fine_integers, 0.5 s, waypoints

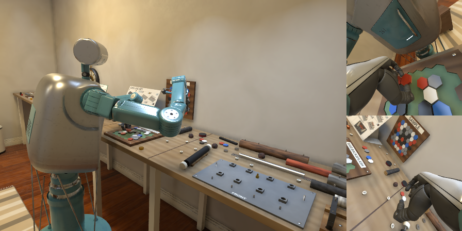R 582 -222 189, 4 2 -100, 88 48 4, 23, tips 17 21 106, 16 73 107, 6 44 74. L 380 80 49, -4 -2 -100, 77 63 -4, 16, tips 17 -25 107, 18 -67 108, 7 -45 62. Base. Camera -157 -1073 446, 60 76 -22, 79 -61 5
58232,-22206,18879,15964,26797,595,2296,1670,2054,10621,1649,7335,10739,605,4367,7393,37994,7953,4874,-13338,-28153,496,1571,1738,-2538,10674,1807,-6721,10765,652,-4497,6244,0,0,0

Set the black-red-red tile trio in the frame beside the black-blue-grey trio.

58223,-22177,18874,15962,26800,602,2333,1663,2023,10662,1643,7339,10734,607,4382,7373,38025,7381,2779,-13589,-28131,573,37,1807,-3569,10294,1941,-5728,10364,652,-4499,6234,6,-12,0
